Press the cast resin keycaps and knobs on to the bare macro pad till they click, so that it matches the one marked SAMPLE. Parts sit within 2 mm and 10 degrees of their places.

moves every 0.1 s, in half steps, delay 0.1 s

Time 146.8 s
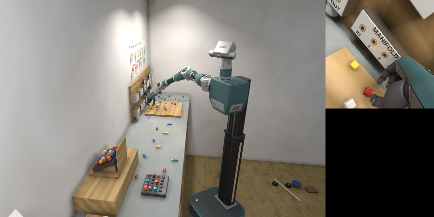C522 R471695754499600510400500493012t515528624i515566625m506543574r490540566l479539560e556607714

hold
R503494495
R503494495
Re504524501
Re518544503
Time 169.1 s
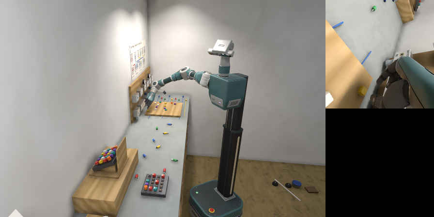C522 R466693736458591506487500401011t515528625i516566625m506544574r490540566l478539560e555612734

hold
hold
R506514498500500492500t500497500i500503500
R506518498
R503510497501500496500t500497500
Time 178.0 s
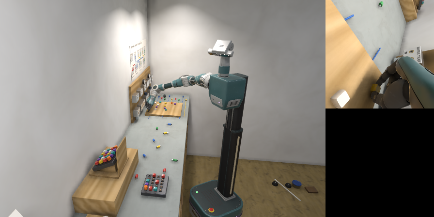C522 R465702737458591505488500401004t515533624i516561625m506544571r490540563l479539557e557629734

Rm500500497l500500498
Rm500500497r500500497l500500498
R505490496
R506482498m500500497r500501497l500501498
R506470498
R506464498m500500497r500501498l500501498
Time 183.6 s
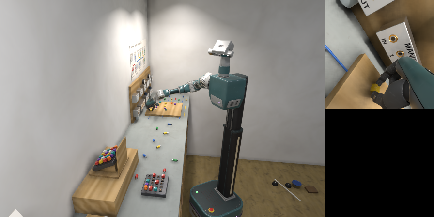C522 R471702739505591542401500513004t515534624i516561625m507545563r490543556l478542551e573643733

Rt500498500i500501500
Rt500498500i500502500
Rt500498500i500502500
Rt500494500i500505500m500498503r500500503l501498502
Rm500498505r500499503l500499503
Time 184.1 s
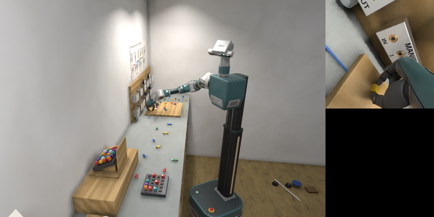C522 R471702739505591542401500513009t515531624i516564626m507545563r490543556l478542551e573643733

Rm500499509r500498507l501498506
Ri499502500m500500506r500499504l500499504
Rm500501505r500499503
Rm500500502r500500502l500500502
R502498499494500502500m500500502
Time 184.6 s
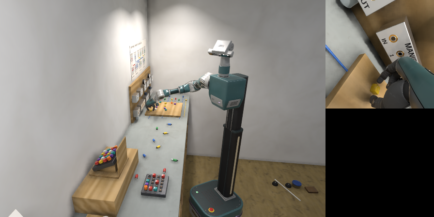C522 R471702739505591542401500513016t515525624i515569626m507543572r490541562l478540556e573643733

R504496501482500503500r500500502
R505496503474500503500r500500502l501500501
R504498505470500504500m499500501
R504498505470500504500r500500502l500500501
R503498503470500504500l500499501
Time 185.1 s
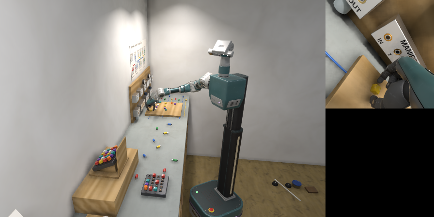C522 R471702739503596527401500513016t515525624i515569626m507543574r490541565l479540559e576644733

R503498503470500504500
R504500505469500502500
R503498503476500503500
hold
R501498498
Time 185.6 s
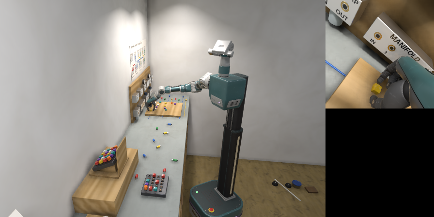C522 R471702740500600501401500513016t515525624i515569626m506543574r490540566l479539560e578645733

hold
hold
Rt500505500i500494500
hold
Rt500505500i501493500
Rt500504500i501493500
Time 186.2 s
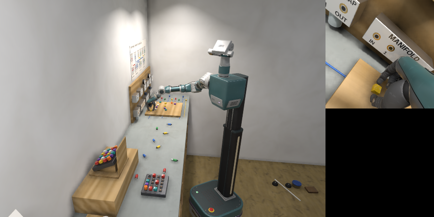C522 R471702740500600500401500513011t515528624i515565626m506543574r490540566l479539560e578645733

Rt500504500i501493500
Rt500502500
R501494498t501506498i501493497m500500499r500500499
R501488498t501513496i502487495m500500497r500500497l501500498
R501478498t502518494i503483493
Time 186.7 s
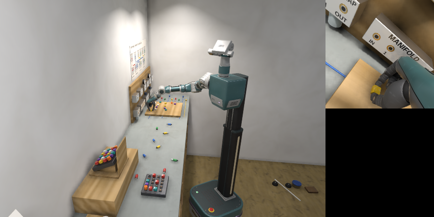C522 R471702739500600500401500513006t515530625i516559626m506543574r490540566l479539560e578645733

R504468499i502484494m501500497r500500497l501500497
R504470499t501518494i502483494m501500497r500500497l501500497
R502482499m500500497
R501494498m500500497r500500497l500500498
Rt502517494m500500497l500500498
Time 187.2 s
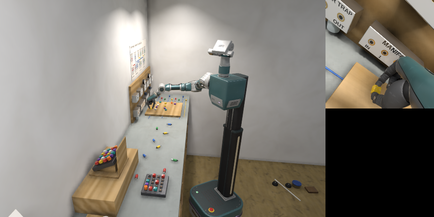C522 R471696740500600500401500513004t515532624i516559626m507543569r491540562l480539556e579643734

Rm500500497r499500497l500500498
R502490491500498500500
R503474481500494500500t502517495i503482493m500500497r500501498l500501498
R506462455500488500500
R510460423500484500500e504488505
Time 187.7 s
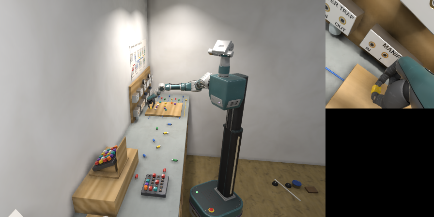C522 R471694738500600500401500511004t515532624i516559626m507544565r490540558l479539553e579643734

R510464400500480500500i503483493m500501499r499501499l500501499
R510474387500478500500
R511486383500478500500
R510492381500478500500m500501499r500501499l500501499
R511496383498476501500e474484503
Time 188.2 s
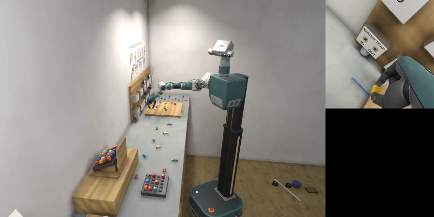C522 R474687713500600501400500493005t515532624i516559625m507545563r490542557l478541551e578641735

R511498383498476501500
R511500383498478501500
R510498381500478500500
R510498381500478500500
R510498385498478501500e430450495
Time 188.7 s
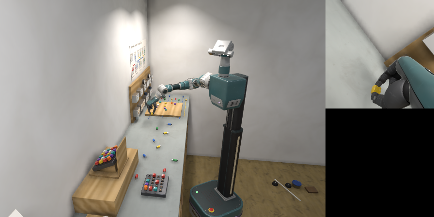C522 R476686682500600501404500473005t515532624i516559625m507545562r490542556l478541551e568636735

R510498393498480501500e428450489
R510498408498482501500e449498479
R507498415498484501500e470562467
R510500408498482499500e473590454
R510498395498480501500
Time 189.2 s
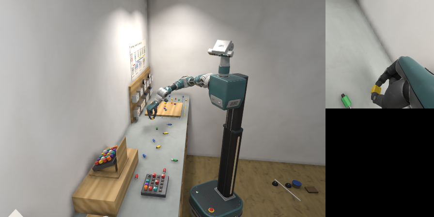C522 R478686657500600501410500457005t515532624i516559625m507545562r490542556l478541551e553634730

R509496383498478501500
R512496378500478500500
R512498380501478502500
R513498382499478502500
R512498385498476501500t503518494i503484494r500501500
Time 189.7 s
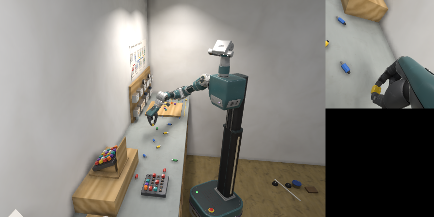C522 R480686627500600500420500441005t515532624i516559625m507545562r490542556l478541551e541655711

R511498383500476500500
R511498383500478500500
R513498382500478500500
R513498382499478502500
R513498382499478502500
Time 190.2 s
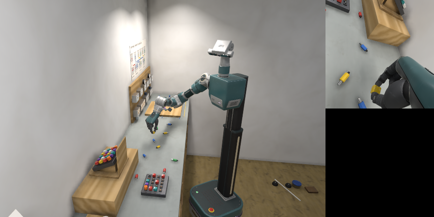C522 R482686597501600500434501425005t515532624i516559625m507545562r490543556l478541550e530663686

R513498384498478501500
R513498384500478500500
R513498382500478500500
R513496382499478502500
R513498382499478502500
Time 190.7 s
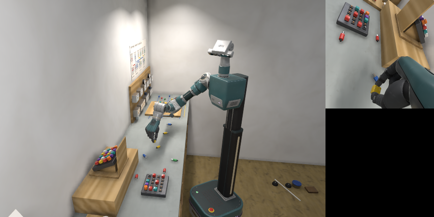C522 R485687566500600501450501413005t515532624i516559625m507545562r490543556l478541550e523664660

R513500382498478501500e485468402
R511504383498478501500e489462401
R510508385498478501500
R512514393498480501500
R512518408499482502500
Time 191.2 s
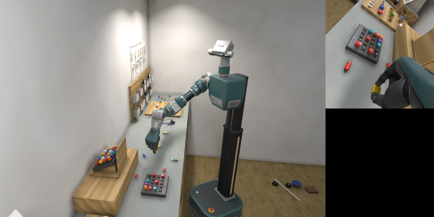C522 R487688535500600500469500405005t515532624i516559625m507545562r490543556l478541550e521656634

R508520433499486502500e508466433
R506520461498492501500e502472462
R500514485498496501500e500484484
R501508498
hold
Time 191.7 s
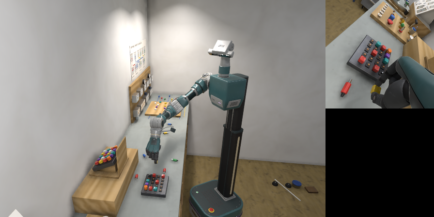C522 R488692520500600500479500402005t515532624i516559625m507545562r490543556l478541550e523648619

hold
hold
hold
Rt504518494
R501500502
hold
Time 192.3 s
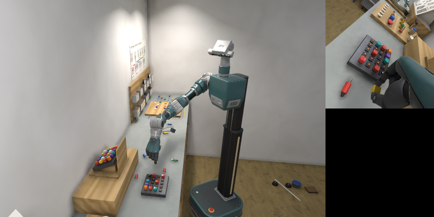C522 R488693520500600500479500402005t516532624i516559625m507545562r490543556l478541550e523649619

hold
hold
B502503500
B508512500
R502500499502500499500 B516526500
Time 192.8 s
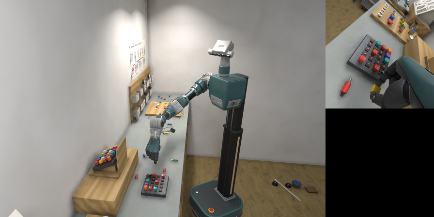C522 R488693520500600499479499402005t517532624i516559625m507545562r490543556l478541550e523649619

R502502493t501518494 B525538500
B530546500
B530547501
B527542500
B520531500
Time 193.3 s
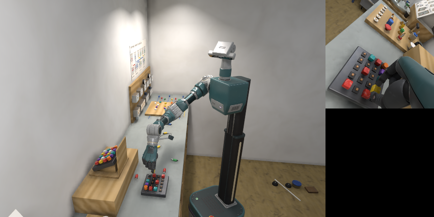C522 R484693497500600501480501402005t517532624i516559625m507545562r490543556l478541550e520648596

B511517500
hold
hold
hold
hold
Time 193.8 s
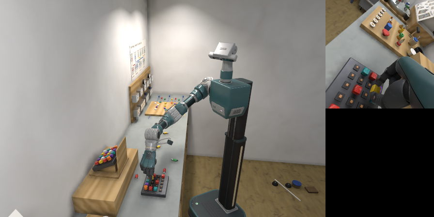C522 R483693487500600500480500402005t517532624i516559625m507545562r490543556l478541550e518649587

hold
Rt500518494
hold
hold
hold
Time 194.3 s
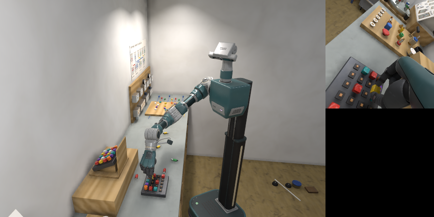C522 R483693487500600500480500402005t516532624i516559625m507545562r490543556l478541550e518648586

hold
R509524502500496500500e497498503
R514544504500492500500e494498508
R510540506e496496507
R503518503e497494503
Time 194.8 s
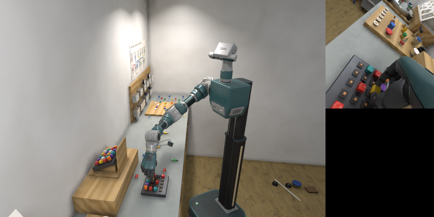C522 R484697488500600500482500402005t516532624i516559626m507545562r490543556l478541550e517648587

R502508501e496492499
R504508499e498492499
R504508499e499492498
R504508499e501496498
R502508501e499498498
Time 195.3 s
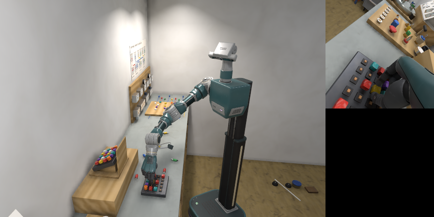C522 R484701488500600500483500401005t516532624i516559625m507545562r490543556l478541550e516647588

hold
R502502499500500500500
R502496499
hold
R502496499
